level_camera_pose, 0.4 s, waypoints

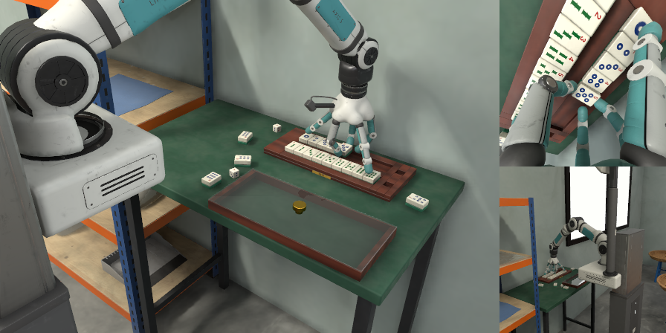R 248 577 1039, 3 100 6, 84 -6 54, 39, tips 0 -28 146, 108 -35 133, 16 23 147, -15 21 146, -108 -35 134. Base. Camera 612, 0 52 85, 100 -1 0
R562644510503600506584494554039t500500500i500500500m500500500r500500500l500500500 B500500500

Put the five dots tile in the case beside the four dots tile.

R562645511499600502584500555042t500498500i501500500m501501500r499501500
